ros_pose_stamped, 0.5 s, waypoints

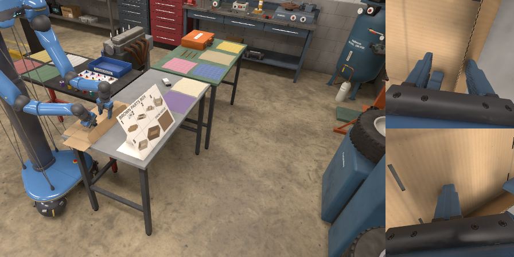R 499 81 16, -1 48 -88, -3 88 48, 0. L 523 156 70, -16 -1 -99, 99 5 -16, 60. Base. Camera 1580 -881 1093, -29 72 -62, 91 42 6
right_pose: {position: {x: 0.4993, y: 0.0815, z: 0.0158}, orientation: {x: 0.014, y: -0.969, z: -0.245, w: 0.003}}
right_gripper: {position: 0.0000}
left_pose: {position: {x: 0.5232, y: 0.1564, z: 0.0696}, orientation: {x: -0.688, y: -0.721, z: 0.058, w: 0.055}}
left_gripper: {position: 0.0602}
base: {forward: 0.0000, left: 0.0000, turn_left: 0.000}

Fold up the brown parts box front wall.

right_pose: {position: {x: 0.5004, y: 0.0816, z: 0.0068}, orientation: {x: 0.011, y: -0.970, z: -0.241, w: 0.003}}
right_gripper: {position: 0.0001}
left_pose: {position: {x: 0.5350, y: 0.1570, z: 0.0711}, orientation: {x: -0.689, y: -0.721, z: 0.052, w: 0.049}}
left_gripper: {position: 0.0597}
base: {forward: 0.0001, left: 0.0000, turn_left: 0.000}
